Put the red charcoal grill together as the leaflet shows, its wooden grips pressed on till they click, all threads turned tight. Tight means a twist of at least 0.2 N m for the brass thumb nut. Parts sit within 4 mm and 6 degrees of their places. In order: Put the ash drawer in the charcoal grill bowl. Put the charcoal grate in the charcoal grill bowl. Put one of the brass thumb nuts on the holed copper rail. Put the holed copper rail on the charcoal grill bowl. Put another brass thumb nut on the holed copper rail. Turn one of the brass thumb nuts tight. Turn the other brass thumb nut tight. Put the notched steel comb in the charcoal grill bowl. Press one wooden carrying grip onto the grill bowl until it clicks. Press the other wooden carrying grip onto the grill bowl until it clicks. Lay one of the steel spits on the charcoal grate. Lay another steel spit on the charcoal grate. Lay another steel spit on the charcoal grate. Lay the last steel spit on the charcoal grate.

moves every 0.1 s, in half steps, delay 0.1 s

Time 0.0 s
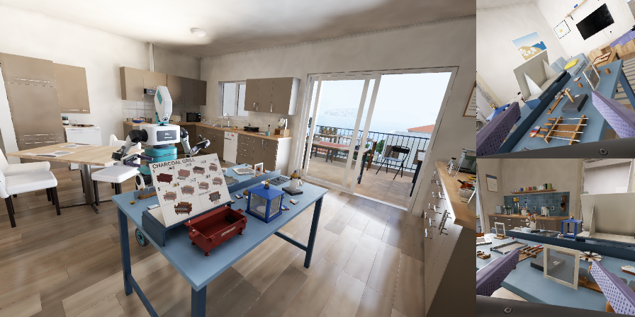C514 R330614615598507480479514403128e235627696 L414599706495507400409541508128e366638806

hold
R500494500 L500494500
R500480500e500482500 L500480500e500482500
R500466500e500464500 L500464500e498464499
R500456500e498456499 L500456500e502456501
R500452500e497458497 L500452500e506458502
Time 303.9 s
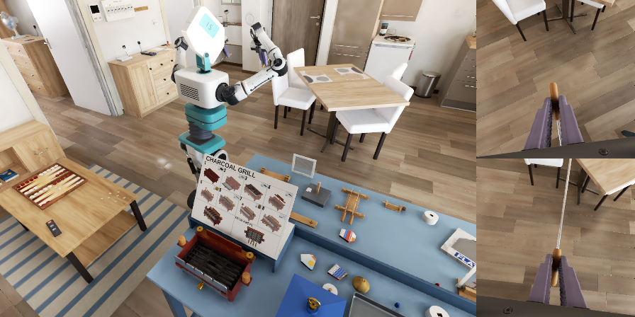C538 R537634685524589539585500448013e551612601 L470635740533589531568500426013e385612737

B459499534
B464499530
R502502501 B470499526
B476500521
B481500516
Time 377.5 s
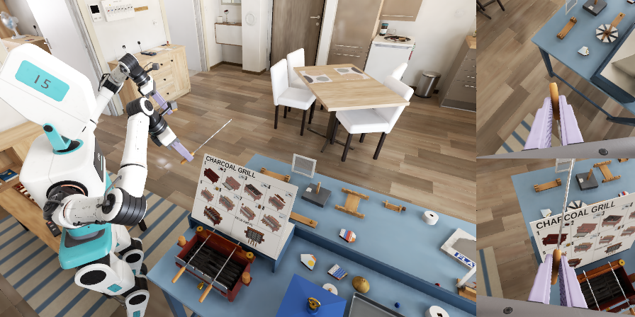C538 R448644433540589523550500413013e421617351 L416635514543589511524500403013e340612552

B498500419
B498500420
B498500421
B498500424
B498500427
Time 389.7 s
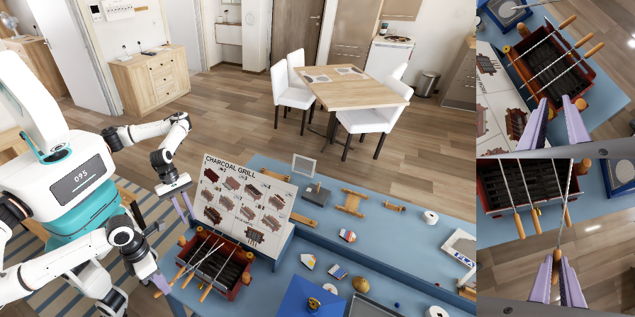C538 R441694339524597491562478425013e359637313 L446693406531590469419508443026e428640502

R539526513492468509500 L497492553492466505500
R539528513492468509500 L497492553494466506500e485490538
R536532511490470508500 L496490550495468504500
R523540508494480506500 L496492540495474504500
R511542502497490501500 L497496527498482503500
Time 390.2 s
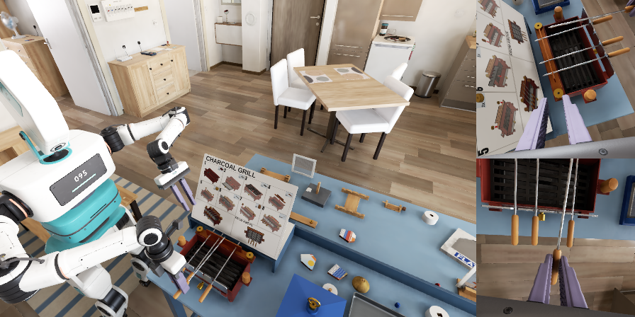C538 R451702342518598489581479446013e368640322 L445690419537589473439502421026e425638511

R503526499 L499498513499490502500
R499508497500500500500
hold
R501500503
hold
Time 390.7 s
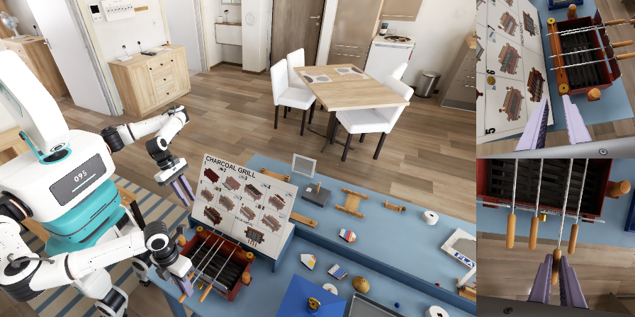C538 R452708343518598489584479450013e370642323 L445690422538589475446499416026e423638514

hold
R500502500496500502500
R502506501491500506500
R501512503488500507500
R502516504488500507500
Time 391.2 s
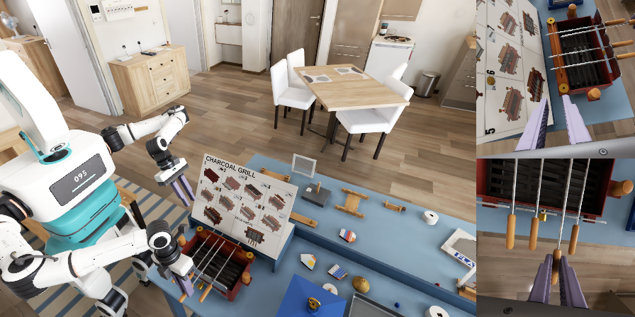C538 R452709343515598485585479451013e372642327 L445690422538589475446500416026e423638514

R505514508 L500500500
R505508508
R502504504
R501502503
hold
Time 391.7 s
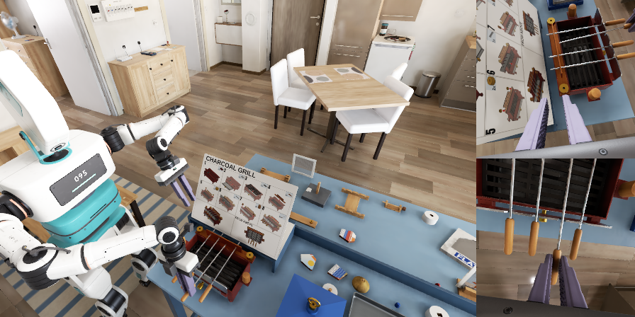C538 R453711344513597481585479452013e374643330 L445690422538589475446500416026e423638514

hold
hold
R502500504
R505500508
R505500508
R505502508
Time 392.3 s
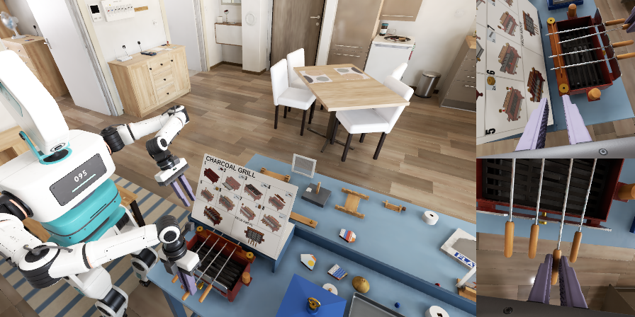C538 R454712345513597481585479452013e375643331 L445690422538589475446500416026e423638514

R505502508
R505500508
R504500505
hold
hold
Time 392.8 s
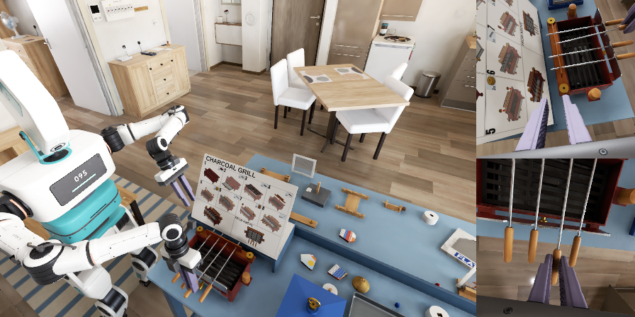C538 R455712347513597481585479452013e376644333 L445690422538589475446500416026e423638514

hold
R507502514
R515504529
R514508526501500498500
R507514512505500496500
R503516502509500494500
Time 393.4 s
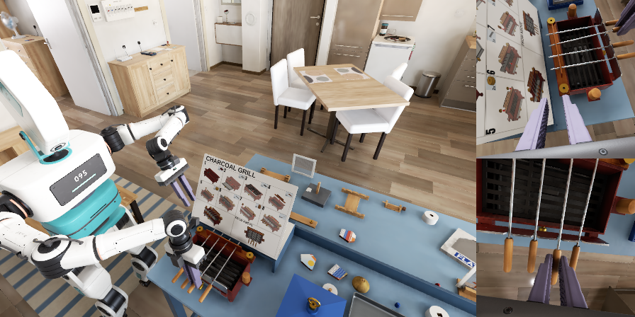C538 R457713352513597482585479451013e378645337 L445690423538589475446499416026e423638514

R501516498509500494500
R500514500508500495500
R499512502507500497500
R500508500506500499500
hold
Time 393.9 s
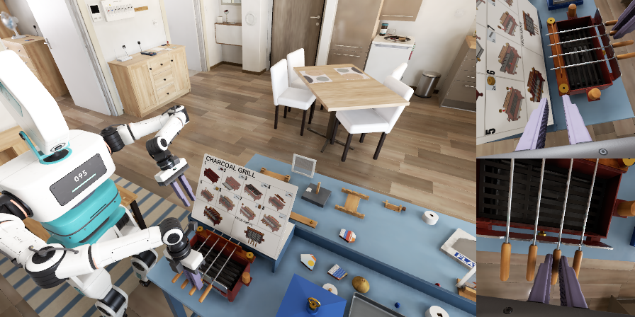C538 R457717352517598488584479450013e376647332 L445690422538589475446500416026e423638514

hold
hold
R500500500498500499513
hold
R500500500500500500500
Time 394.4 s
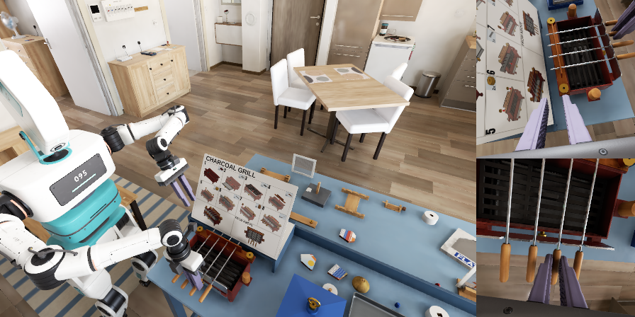C538 R457718352518598489584479450013e375648332 L445690422538589475446500416026e423638514

hold
hold
hold
R499488502
R493468503
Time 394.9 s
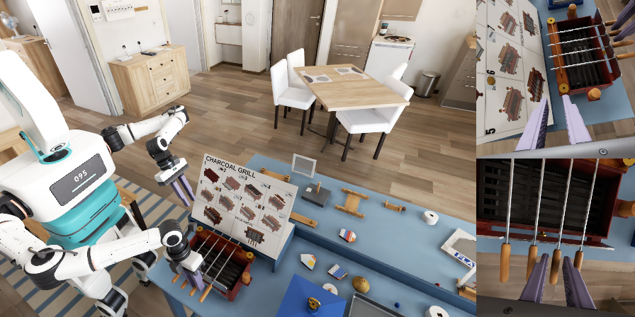C538 R457717352518598489584479450026e375648332 L445690422538589475446500416026e423638514

R485448505
R478432505
R471420505
R465416506
R463416505
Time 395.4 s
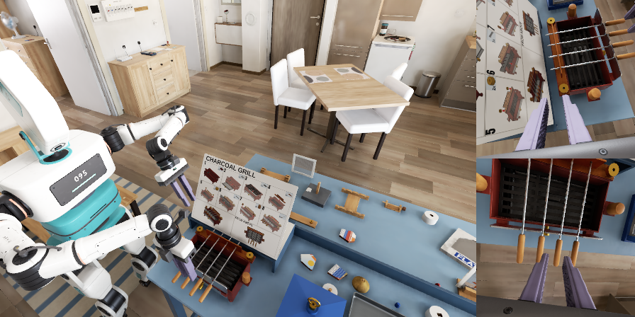C538 R452700353518598489584479450026e373640328 L445690422538589475446500416026e423638514

R463418505
R469428504
R476448504
R487470501
R496488500
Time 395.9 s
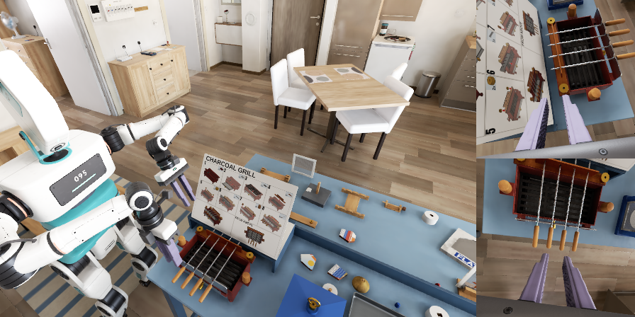C538 R444681354518598489584479450026e368629324 L445690422538589475446500416026e423639514

hold
hold
hold
hold
hold
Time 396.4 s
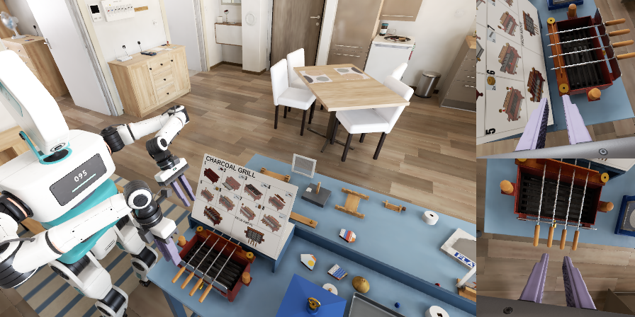C538 R443680354518598489584479450026e368629324 L445690422538589475446500416026e423638514

hold
hold
hold
hold
hold
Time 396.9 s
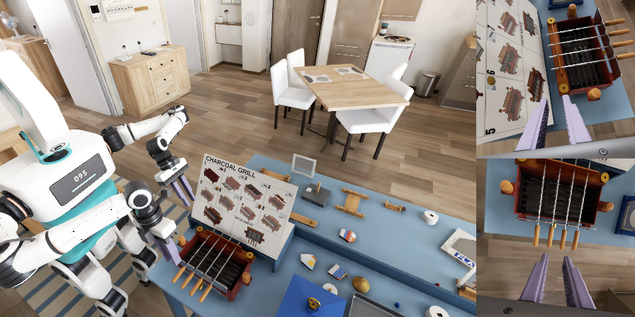C538 R443680354518598489584479450026e368629324 L445690422538589475446500416026e423638514

done
